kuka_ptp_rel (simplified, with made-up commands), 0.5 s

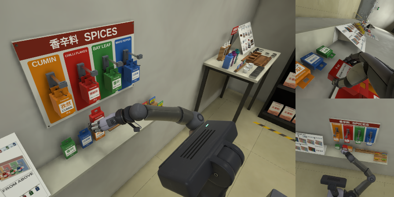R joints 119 45 95 103 -91 -48 -41, 548 -8 974, 86 0 -52, 0 100 0, 54, tips 13 6 105, 18 73 106, 3 73 105, -10 73 103. Torso joints 491. Base. Camera 32 271 1522, 53 -61 -58, -73 -68 4

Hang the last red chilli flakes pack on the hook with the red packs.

PTP_REL {A1 7.25, A2 -6.29, A3 5.49, A4 -16.42, A5 10.03, A6 -11.24, A7 -9.34}
GRIP(39.1)
